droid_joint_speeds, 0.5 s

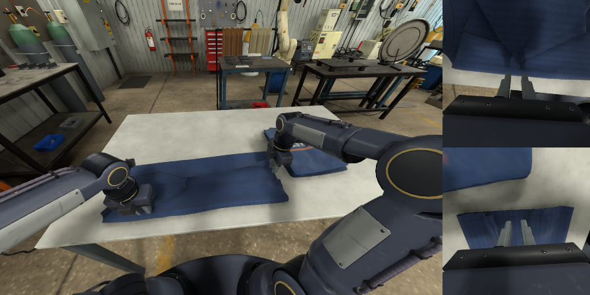R joints -15 13 -17 99 -18 69 94, 427 -269 852, 1 0 -100, -100 -3 -1, 18. L joints -56 -13 -38 124 -29 72 31, 295 224 855, 5 0 -100, 3 -100 0, 20. Torso joints 319. Base. Camera 54 -8 1338, 73 -8 -68, -10 -99 0

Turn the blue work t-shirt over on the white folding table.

[-0.02, -0.04, 0.01, -0.04, 0.00, 0.08, 0.01, 0.84, 0.00, 0.04, 0.00, -0.10, 0.06, 0.12, -0.05, 0.82, 0.000, 0.000, 0.000, 0.000]
